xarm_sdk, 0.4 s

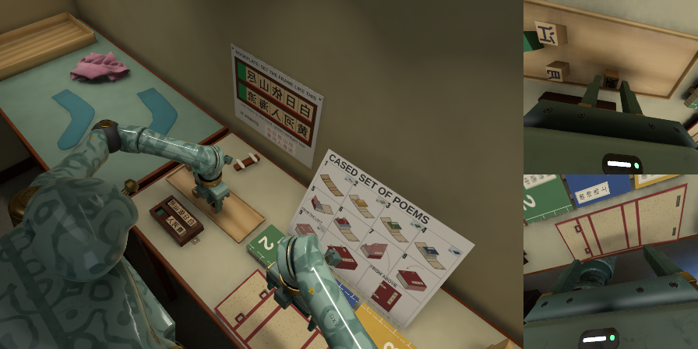R 383 -230 215, -1 0 -100, -1 -100 0, 110. L 494 195 43, -1 0 -100, 0 -100 0, 35. Base. Camera 133 -392 994, 45 46 -77, 72 -69 1
right.set_servo_cartesian([383.2, -230.2, 214.6, -179.9, 0.8, -0.5])
right.set_gripper_position(850)
left.set_servo_cartesian([494.0, 195.3, 42.7, 179.9, 0.5, -0.1])
left.set_gripper_position(269)
base.move(0.0, 0.0, 0.0)

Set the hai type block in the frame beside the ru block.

left.set_servo_cartesian([493.8, 195.8, 38.7, 179.9, 0.5, -0.1])
base.move(0.0, 0.1, 0.0)
